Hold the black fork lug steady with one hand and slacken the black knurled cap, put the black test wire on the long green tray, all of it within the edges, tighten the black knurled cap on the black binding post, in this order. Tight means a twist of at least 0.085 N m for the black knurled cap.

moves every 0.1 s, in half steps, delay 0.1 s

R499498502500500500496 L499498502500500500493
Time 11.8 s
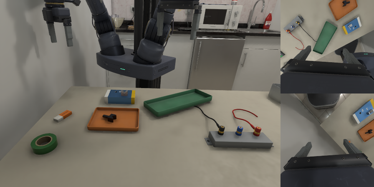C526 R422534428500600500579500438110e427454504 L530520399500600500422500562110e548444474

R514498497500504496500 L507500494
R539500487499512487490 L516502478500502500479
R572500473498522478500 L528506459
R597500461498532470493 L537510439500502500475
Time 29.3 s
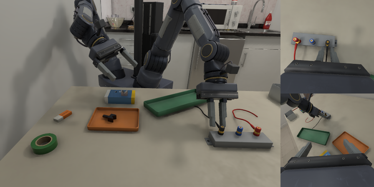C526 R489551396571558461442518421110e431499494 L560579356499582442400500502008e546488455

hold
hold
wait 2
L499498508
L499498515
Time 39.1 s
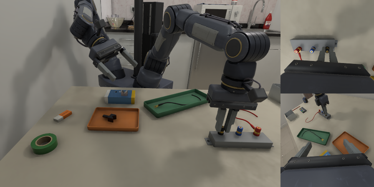C526 R489551396571558461442518421110e431499494 L560577350500600500401500511013e535507424

hold
L499496502500516500500
L499496502500536500500
L499496504500558500500
L499496504498572499500
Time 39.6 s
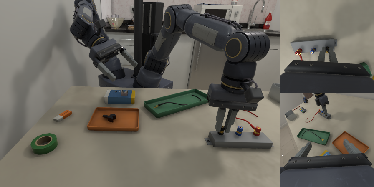C526 R489551396571558461442518421110e431499494 L560577350500600500406500534013e536507424

L497496503500578500500
L496496505500582500500
L496496505500582500500
L498496506500582500500
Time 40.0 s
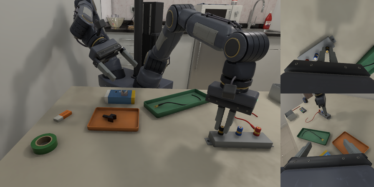C526 R489551396571558461442518421110e431499494 L560577350500600500434500575013e539506425

L498496506500582500500
L498496506500582500500
L497496508500584500500
L497496508500582500500
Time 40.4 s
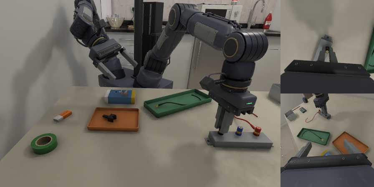C526 R489551396571558461442518421110e431499494 L560577351500600500487500599013e541505426

L497496508500572500500
L499496508500560500500
L500496506502546501500
L500496506502532501500
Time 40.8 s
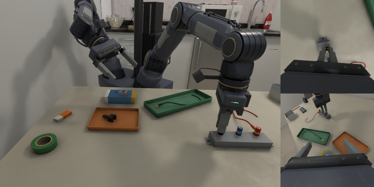C526 R489551396571558461442518421110e431499494 L560577351500600499535500594013e543505427

L500496504500518500500
hold
L500496504
hold
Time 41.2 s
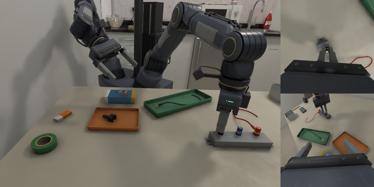C526 R489551396571558461442518421110e431499494 L560577351500600500545500589013e543505427

L500496504500500500513
hold
hold
hold
L499494502
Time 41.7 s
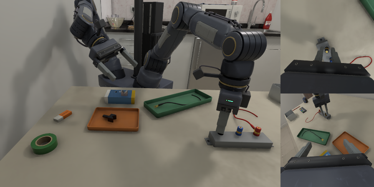C526 R489551396571558461442518421110e431499494 L560577351500600500545500589026e543505428

L500474504
L499450508
L499430519
L500426530
